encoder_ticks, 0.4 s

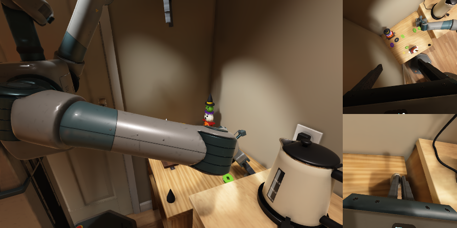R joints 76 28 -104 74 -141 67 83, 818 -282 25, 54 -33 -77, -32 -93 17, 10. L joints 152 -16 147 48 33 109 140, 611 180 713, 6 -3 -100, -48 -88 0, 128. Torso joints 712. Base. Camera 253 -659 577, 36 85 -38, 92 -40 -3
2907,2365,870,2896,446,2807,2989,10,3774,1865,3717,2593,2422,3284,3636,128,712,0,0,2048

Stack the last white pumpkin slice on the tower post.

2923,2360,868,2914,465,2826,2993,10,3773,1866,3717,2591,2422,3285,3636,128,712,0,0,2048
